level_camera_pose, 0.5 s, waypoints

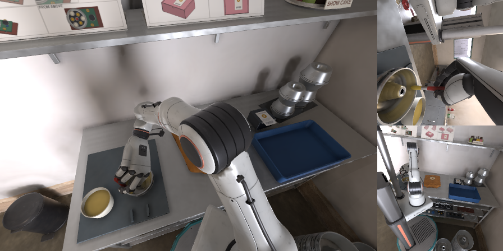R -248 609 209, -61 66 -44, 47 -14 -87, 7, tips 21 51 176, 34 78 178, 9 79 179, -14 61 79, -31 59 72. Base. Head 26 50. Camera 1645, 0 77 64, 100 0 0
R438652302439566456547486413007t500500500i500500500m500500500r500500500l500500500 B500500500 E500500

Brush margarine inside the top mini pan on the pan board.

R459659300439565455547485413000t505528490i496483493m499489495l501500500
